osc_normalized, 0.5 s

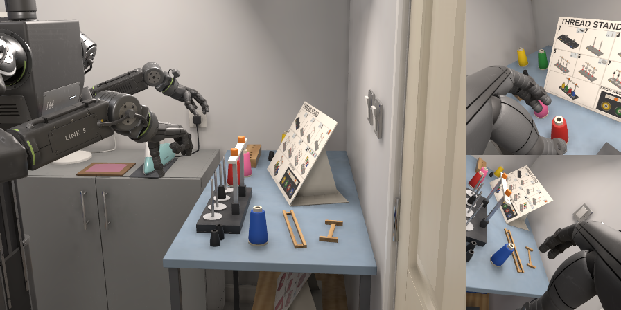R 408 -112 1156, 17 30 -94, 47 81 34, 68, tips 12 -1 105, 20 80 105, 5 80 105, -8 34 55, -18 33 50. L 335 574 1137, 54 -20 -82, -39 -92 -4, 41, tips 12 -12 105, 20 -66 106, 5 -66 105, -8 -34 55, -18 -33 50. Base. Camera 680 -1166 1449, -13 96 -25, 99 13 -3

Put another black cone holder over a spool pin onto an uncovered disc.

[0.002, 0.008, -0.002, 0.000, 0.000, 0.000, -0.69, 0.000, 0.000, 0.000, 0.000, 0.000, 0.000, 0.000, 0.000, 0.000, 0.000, 0.000, 0.000, 0.000, 0.000, 0.000, 0.000, 0.004, -0.002, 0.000, 0.000, 0.000, -0.02, 0.000, 0.000, 0.000, 0.000, 0.000, 0.000, 0.000, 0.000, 0.000, 0.000, 0.000, 0.000, 0.000, 0.000, 0.000, 0.015, 0.899, -0.005]
